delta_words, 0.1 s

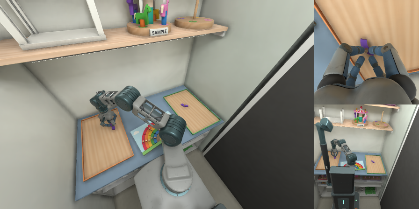R -377 729 477, 0 100 0, -80 0 60, 24, tips 0 -21 157, 21 0 158, 0 22 158, -22 0 158. Base. Camera 787, 0 73 69, 100 0 0

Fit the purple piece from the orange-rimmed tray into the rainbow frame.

R right 1 down 2 close 1t500500500i500500499m500500500r500500500 B500500500
